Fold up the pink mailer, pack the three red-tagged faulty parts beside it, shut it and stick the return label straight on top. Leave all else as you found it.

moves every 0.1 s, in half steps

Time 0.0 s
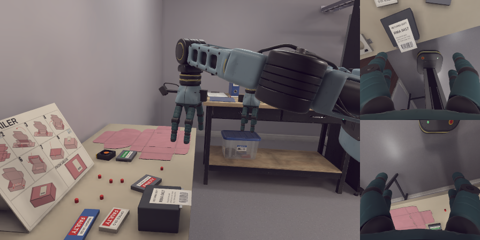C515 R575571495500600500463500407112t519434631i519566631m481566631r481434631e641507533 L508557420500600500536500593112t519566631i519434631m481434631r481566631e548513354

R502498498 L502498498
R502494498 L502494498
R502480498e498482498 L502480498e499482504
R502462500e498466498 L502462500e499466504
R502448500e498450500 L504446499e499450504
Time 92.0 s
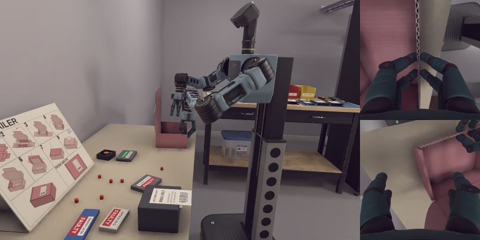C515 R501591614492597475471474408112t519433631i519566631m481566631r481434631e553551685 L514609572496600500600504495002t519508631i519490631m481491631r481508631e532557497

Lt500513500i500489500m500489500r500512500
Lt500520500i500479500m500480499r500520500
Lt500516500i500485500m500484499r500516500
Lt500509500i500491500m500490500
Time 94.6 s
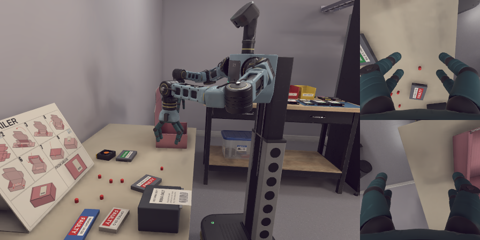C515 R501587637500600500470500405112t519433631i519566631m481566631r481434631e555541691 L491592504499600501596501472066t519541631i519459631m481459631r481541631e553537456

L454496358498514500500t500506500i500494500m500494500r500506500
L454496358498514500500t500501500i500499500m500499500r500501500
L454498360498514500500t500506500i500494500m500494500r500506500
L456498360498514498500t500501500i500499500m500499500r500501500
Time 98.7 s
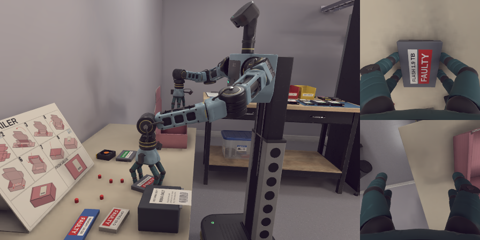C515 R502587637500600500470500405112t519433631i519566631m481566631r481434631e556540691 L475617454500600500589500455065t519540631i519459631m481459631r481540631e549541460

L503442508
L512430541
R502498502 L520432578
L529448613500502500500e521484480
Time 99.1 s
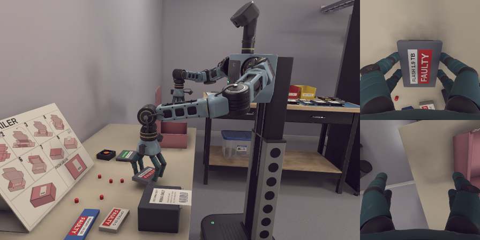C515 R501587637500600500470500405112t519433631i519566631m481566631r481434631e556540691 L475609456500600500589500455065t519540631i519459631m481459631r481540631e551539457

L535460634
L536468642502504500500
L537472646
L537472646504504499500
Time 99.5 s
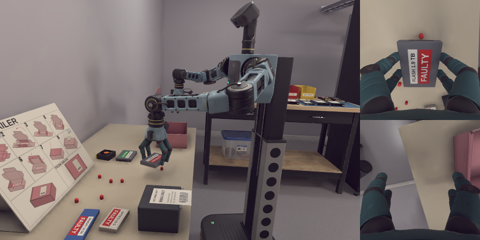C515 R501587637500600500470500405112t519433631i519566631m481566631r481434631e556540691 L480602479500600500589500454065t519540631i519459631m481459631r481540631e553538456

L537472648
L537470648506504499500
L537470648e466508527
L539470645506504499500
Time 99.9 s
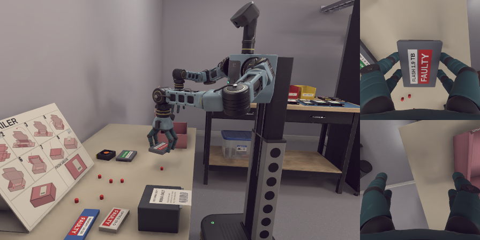C515 R501587637500600500470500405112t519433631i519566631m481566631r481434631e556540691 L486598501500600501588501452065t519540631i519459631m481459631r481540631e550539458

L537472646
L537476648504504499500
L535478648
L533482648502504500500
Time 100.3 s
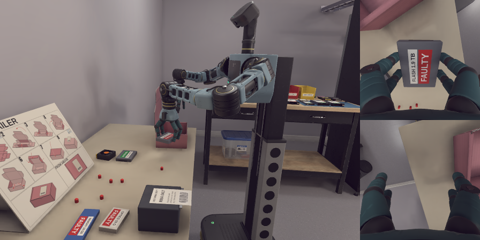C515 R501587637500600500470500405112t519433631i519566631m481566631r481434631e556540691 L491595524500600503587501451065t519540631i519459631m481459631r481540631e543542466

L527484648
L523488648
L517490649500504500500
L511492650498504502500e440504617
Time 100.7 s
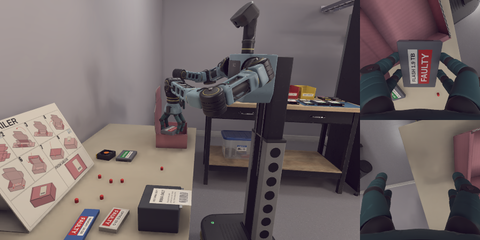C515 R501587637500600500470500405112t519433631i519566631m481566631r481434631e556540691 L494593544501600503586501450065t519540631i519459631m481459631r481540631e533545480

L505492650
L499494651496502503500
L496494641496502501500
L499496604
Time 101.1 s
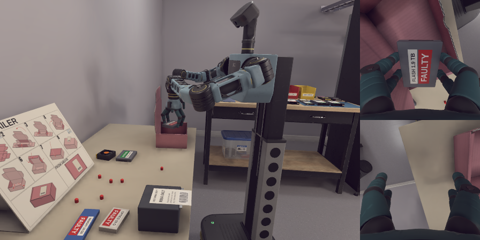C515 R501587638500600500470500405112t519433631i519566631m481566631r481434631e556540691 L495592570500600500585500448065t519540631i519459631m481459631r481540631e525545500

L501496559
hold
hold
hold
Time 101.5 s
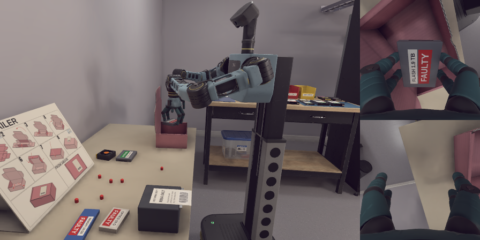C515 R501587637500600500470500405112t519433631i519566631m481566631r481434631e556540691 L494592578501600500585499448065t519540631i519459631m481459631r481540631e524544508

hold
hold
hold
hold
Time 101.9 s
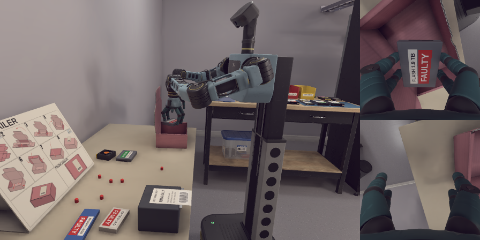C515 R501588638500600500470500405112t519433631i519566631m481566631r481434631e556540691 L494592578500600500585500448065t519540631i519459631m481459631r481540631e524544508

L501498496
hold
hold
hold
L506542497
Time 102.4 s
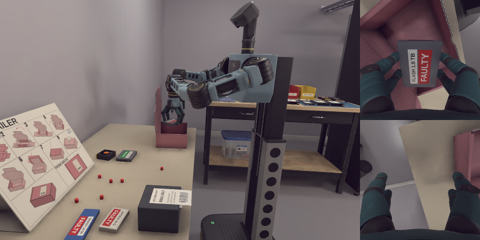C515 R501587637500600500470500405112t519433631i519566631m481566631r481434631e556540691 L494592578500600500585500448065t519540631i519459631m481459631r481540631e524544507

L506586497
L508618497500502500500
L506620497
L504598497
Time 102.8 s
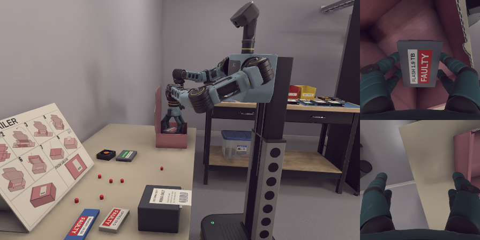C515 R501587637500600500470500405112t519433631i519566631m481566631r481434631e556540691 L495607578501600500585499447065t519540631i519459631m481459631r481540631e526550508

L504570497
L504540497
Lt500491499i500516499m500516499r500485498
Lt500497500i500505500m500505500r500495500
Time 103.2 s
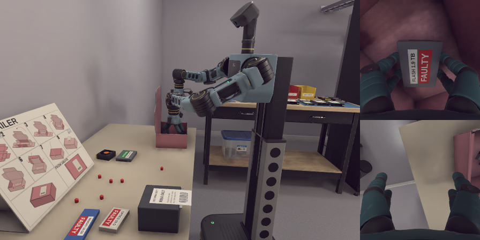C515 R501587638500600500470500405112t519433631i519566631m481566631r481434631e556540691 L495616578501600500585499447065t519540631i519459631m481459631r481540631e528553509

L502500498t500501500i500499500m500499500r500501500
Lt500503500i500497500m500497500r500503500
Lt500505500i500495500m500495500r500505500
Lt500507500i500494500m500494500r500506500
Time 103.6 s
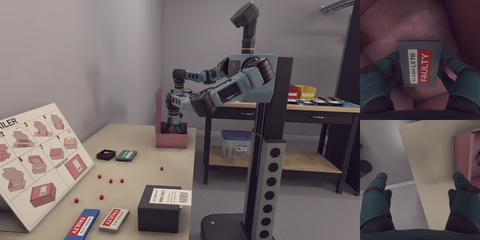C515 R501587638500600500470500405112t519433631i519566631m481566631r481434631e556540691 L495616578500600500585500447073t519544631i519455631m481455631r481544631e528553509

Lt500505500i500497500m500497500
Lt500502500
L502494498r500501500
L502466500e489482496
L502432498
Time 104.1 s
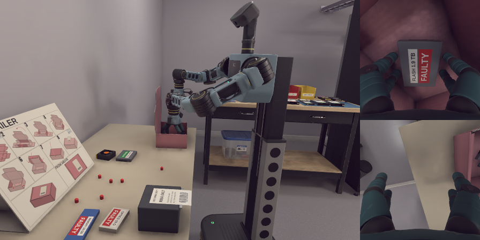C515 R501587637500600500470500405112t519433631i519566631m481566631r481434631e556540691 L495615578500600500585500447079t519547631i519453631m481453631r481547631e528553509

L503398495
L508380486t500501500i500499500m500499500r500501500
L525394457502502500500
L542416421504506501500i500498500m500498500r500502500
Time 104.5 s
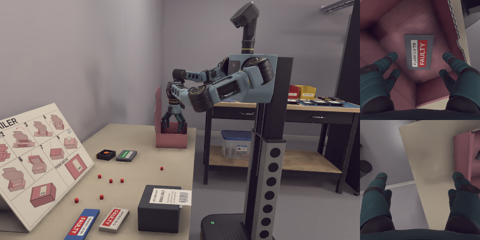C515 R501587638500600500470500405112t519433631i519566631m481566631r481434631e556540691 L496599576500600500585500447080t519548631i519452631m481452631r481547631e525547505

L555442390506508501500t500501500
L560458373506510499500t500502500i500498500m500498500r500502500
L560468365506510497500e552484364
L556472364504510497500t500502500i500498500m500498500r500502500e563480368
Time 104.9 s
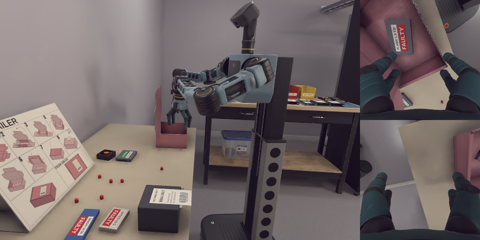C515 R501587637500600500470500405112t519433631i519566631m481566631r481434631e556540691 L504591559499600504582503443083t519550631i519451631m481451631r481549631e531546485

L554476362504510497500
L549480359501510496500t500502500i500498500m500498500r500503500
L545486357501510494500
L540490354499510494500t500502500i500497500m500497500
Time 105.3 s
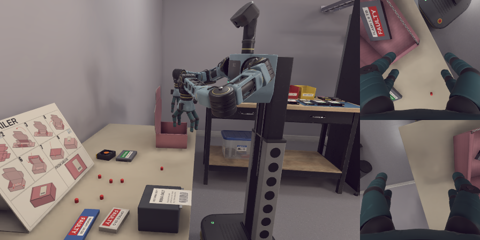C515 R501587637500600500470500405112t519433631i519566631m481566631r481434631e556540691 L511587537500600506579504439086t519552631i519449632m481449631r481551632e543542465

L538494355499510494500
L538496355499510492500t500502500r500502500
L538498355499510492500
L539498357497510492500t500502500i500498500m500498500r500503500
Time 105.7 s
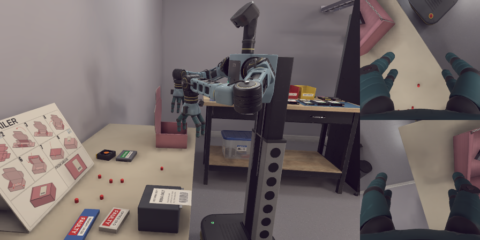C515 R501587637500600500470500405112t519433631i519566631m481566631r481434631e556540691 L517586515504600506576501435090t519553631i519447632m481447632r481553632e561535451

L543500358497510492500t500502500
L547498359495510493500t500503500i500497500m500497500r500503500
L554498362495512493500t500502500
L559496365495512493500t500502500i500497500m500497500r500502500
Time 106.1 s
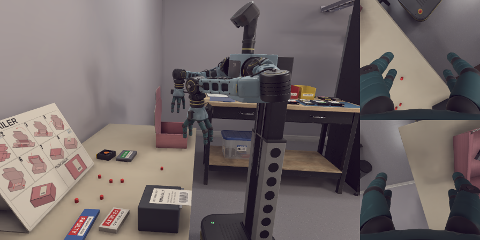C515 R501587637500600500470500405112t519433631i519566631m481566631r481434631e556540691 L523586493507600505572498430096t519556631i519444632m481444632r481556632e580524444

L566494370495512495500
L572494373495512495500t500502500i500498500m500498500r500502500
L577494376495510497500e607428517
L579494378496510499500t500502500i500498500m500498500r500502500
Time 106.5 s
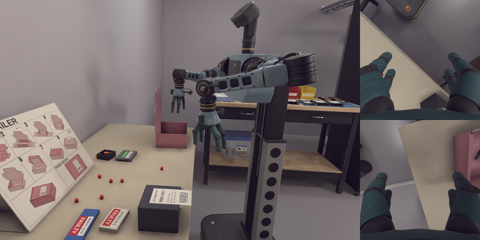C515 R501587637500600500470500405112t519433631i519566631m481566631r481434631e556540691 L533586473510599502567495426100t519558631i519442632m481442631r481558632e597511445

L581494377496510503500
L581496377497510505500t500502500i500498500m500498500r500502500
L579498376497510505500
L576502374499510506500t500502500i500498500m500498500r500502500
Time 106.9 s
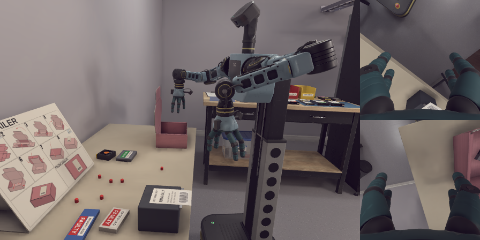C515 R502587637500600500470500405112t519433631i519566631m481566631r481434631e556540691 L546585454508600501563495423105t519561631i519440631m481440631r481560632e612501450

L572504373499510508500e557476534
L572506371500510510500t500501500i500498500m500498500r500502500e548488530
L569508369498510511500t500501500e537498522
L564508374498510511500e525504514
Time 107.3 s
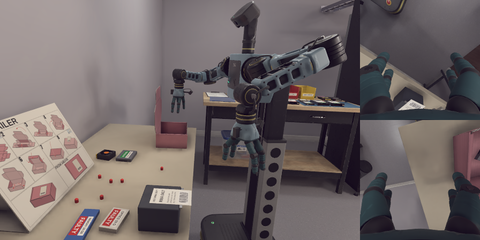C515 R501587637500600500470500405112t519433631i519566631m481566631r481434631e556541691 L556586434503600501559499419109t519562631i519437631m481437631r481562631e620498455

L548506408e516506507
hold
hold
hold
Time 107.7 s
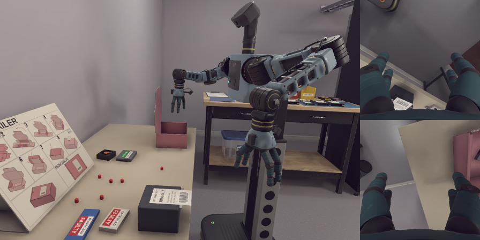C515 R502587637500600500470500405112t519433631i519566631m481566631r481434631e555541691 L562587422500600501556501417110t519563631i519437631m481437631r481563631e622499456

hold
hold
hold
hold
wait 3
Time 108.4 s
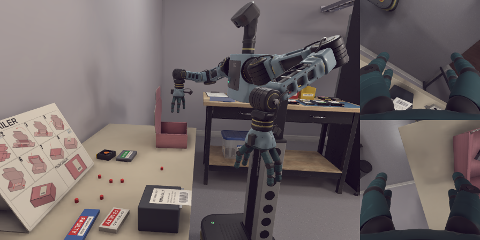C515 R501587637500600500470500405112t519433631i519566631m481566631r481434631e555541691 L562587422500600500557500418110t519563631i519437631m481437631r481563631e622499456

B499502497
B498508489
L502500502 B496516477
B494526465
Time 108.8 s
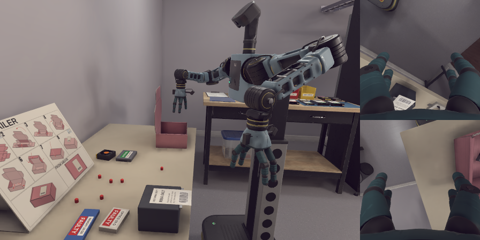C515 R506588638500600500466500406112t519433631i519566631m481566631r481434631e560541689 L557587420500600500553500415110t519563631i519437631m481437631r481563631e619499452

B492534454
B491542444
L501502496 B491548434
B490553427
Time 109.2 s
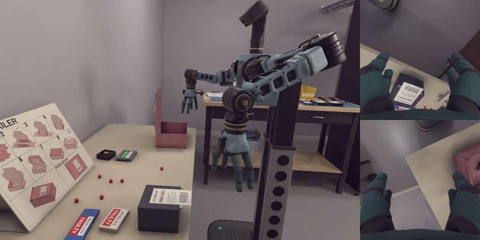C515 R523587635500600500451500413112t519433631i519566631m481566631r481434631e583541678 L537587412500600500538500408110t519563631i519437631m481437631r481563631e605499435

B490556422
B489559419
B489560418
B489559418
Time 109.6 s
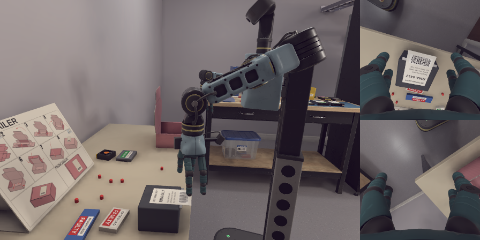C515 R544587627500600500432500427112t519433631i519566631m481566631r481434631e612541656 L507587406500600500516500401110t519563631i519437631m481437631r481563631e579499414

B489557421
B490554425
B490550432
B491544440
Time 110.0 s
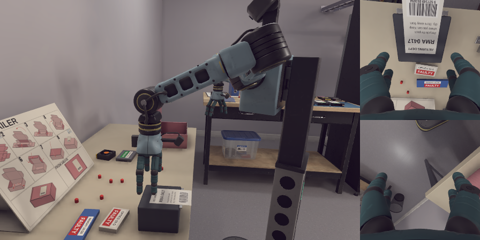C515 R560587617500600500420500440112t519433631i519566631m481566631r481434631e635541629 L482587407500600500497500400110t519563631i519437631m481437631r481563631e551499400

B492536450
B494528461
B495520473
B497511485
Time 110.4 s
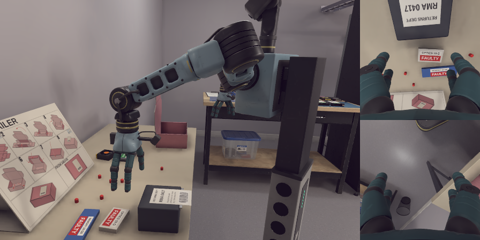C515 R569587609500600500413500451112t519433631i519566631m481566631r481434631e645540612 L466587410500600500485500401110t519563631i519437631m481437631r481563631e534499395

hold
hold
hold
hold
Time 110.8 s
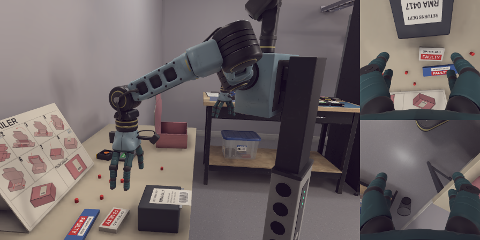C515 R570588609500600500413500451112t519433631i519566631m481566631r481434631e646540611 L466587411500600500485500401110t519563631i519437631m481437631r481563631e533499394

hold
L485510483500502500500
L470518467500504500500
L455524455
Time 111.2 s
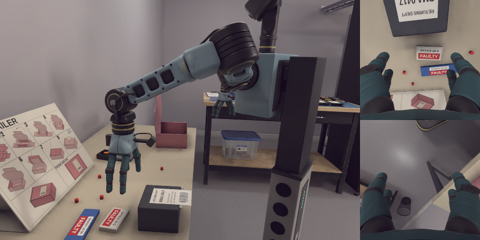C515 R569587609500600500413500451112t519433631i519566631m481566631r481434631e646541611 L463589408500600500483500401110t519563631i519437631m481437631r481563631e531500394

L453526454500506500500
L465520464
hold
hold
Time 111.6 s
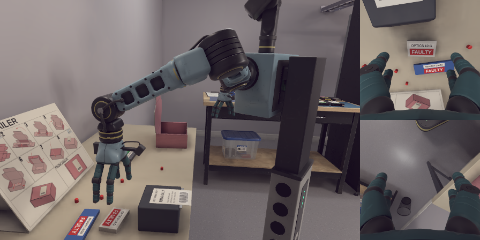C515 R569587609500600500413500451112t519433631i519566631m481566631r481434631e646541611 L457592403501600500481501402110t519563631i519437631m481437631r481563631e526503395

hold
hold
L502498500
L502506498
L501540496
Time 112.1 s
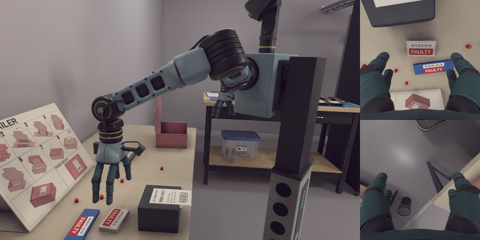C515 R569587609500600500413500451112t519433631i519566631m481566631r481434631e646541611 L457592403500600500481500402110t519563631i519437631m481437631r481563631e526504395

L501580494
L501610494
L501620494500502502500t500496500i500504500m500504500r500496500
L501604496t500496501i500505501m500505501r500495501
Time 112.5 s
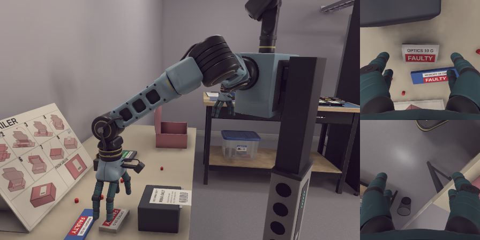C515 R569587609500600500413500451112t519433631i519566631m481566631r481434631e646541611 L457606402501600500481501402108t519562631i519438631m481438631r481562632e520508397

L504580497t500497500i500504500m500504500r500497500
L504548499t500496501i500506501m500506501r500494501
Lt500499499i500500499m500500499r500500499
Lt500496501i500506501m500506501r500494501
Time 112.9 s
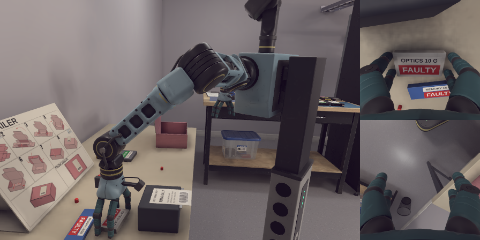C515 R569587609500600500413500451112t519433631i519566631m481566631r481434631e646541611 L457617402500600500481500402098t519557632i519443632m481443632r481557632e515511398

Lt500491501i500513502m500513502r500487502
Lt500485502i500523502m500523502r500477502
Lt500487501
Lt500489500i500519500m500519500r500481500
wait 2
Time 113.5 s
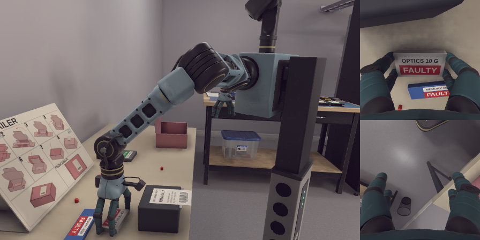C515 R570587609500600500413500451112t519433631i519566631m481566631r481434631e646541611 L457617402500600500481500402085t519550632i519450632m481450633r481551632e515511398

hold
L502498498
L502474498
L503448506
L508432535
L519432572
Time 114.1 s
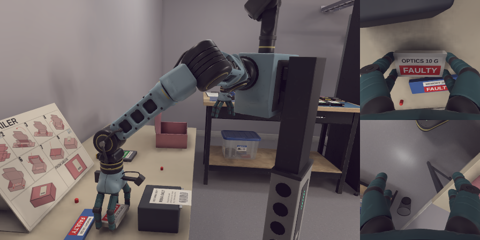C515 R569587609500600500413500451112t519433631i519566631m481566631r481434631e646541611 L457611403500600500481500402085t519551632i519450632m481450633r481551632e518509397

L528444607e521480494
L529456627e510488498
L531466637e496496503
L532472641e489504504
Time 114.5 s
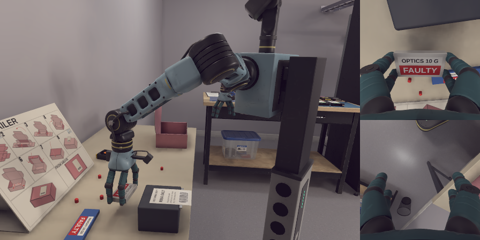C515 R569587609500600500413500451112t519433631i519566631m481566631r481434631e646541611 L461604420500600500481500402085t519551632i519450632m481450633r481551632e520506396

L534474640
L534474640
L534476640
L534478642
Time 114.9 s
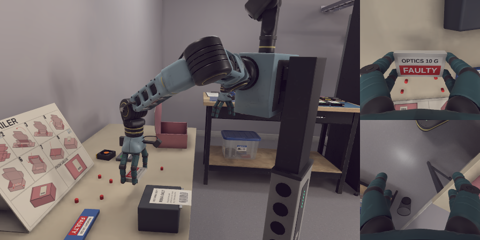C515 R569587609500600500413500451112t519433631i519566631m481566631r481434631e646541611 L465600439500600500481499402085t519551632i519450632m481450633r481551632e517508398

L534478642
L534478640
L534480640
L534482640
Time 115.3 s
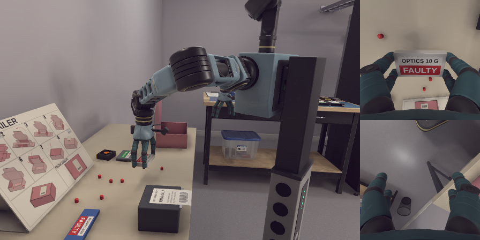C515 R569587609500600500413500451112t519433631i519566631m481566631r481434631e646540611 L471597464500600499481499402085t519551632i519450632m481450633r481551632e507513403

L534482640
L534484640
L534486640
L534486642
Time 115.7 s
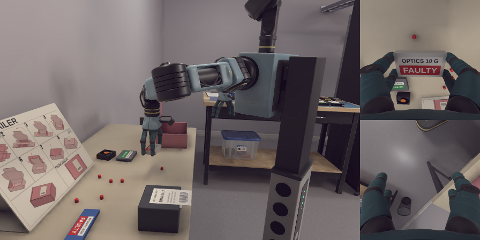C515 R569587609500600500413500451112t519433631i519566631m481566631r481434631e646540611 L476594486500600499481499402085t519551632i519450632m481450633r481551632e495523414

L534488642e430554615
L534488642
L534490640
L534492640
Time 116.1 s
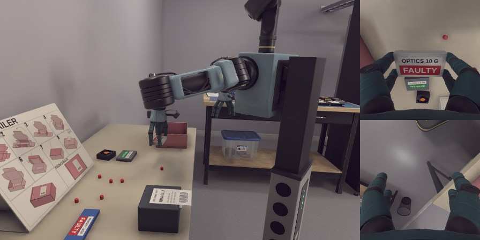C515 R569587609500600500413500451112t519433631i519566631m481566631r481434631e646540611 L481593508500600499481499402085t519551632i519450632m481450633r481551632e484531432

L534492640
L534494640
L534496640502502502500
L534496640
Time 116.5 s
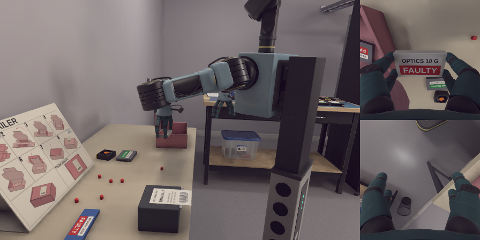C515 R569587609500600500413500451112t519433631i519566631m481566631r481434631e646540611 L485592527500600499481499402085t519551632i519450632m481450633r481551632e480537454

L534498640
L532498641
L532500641e532498641
L532500641e544492640
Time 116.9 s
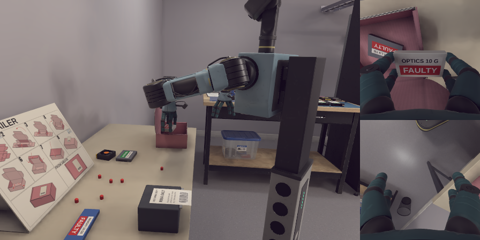C515 R570587609500600500413500451112t519433631i519566631m481566631r481434631e646540611 L490592550500600499480499402085t519551632i519450632m481450633r481551632e483539477

L532500641e556486638
L531500633
L524500595
L514500552
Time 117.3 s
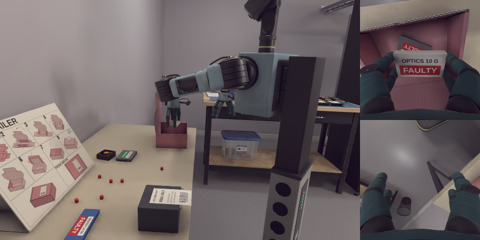C515 R570588609500600500413500451112t519433631i519566631m481566631r481434631e646540611 L496592574500600499480499402085t519551632i519450632m481450633r481551632e492536497

hold
hold
hold
hold
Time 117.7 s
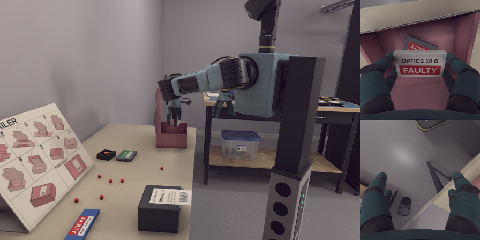C515 R569587609500600500413500451112t519433631i519566631m481566631r481434631e646540611 L496592576500600500480500402085t519551632i519450632m481450633r481551632e493536499

hold
hold
hold
hold
hold
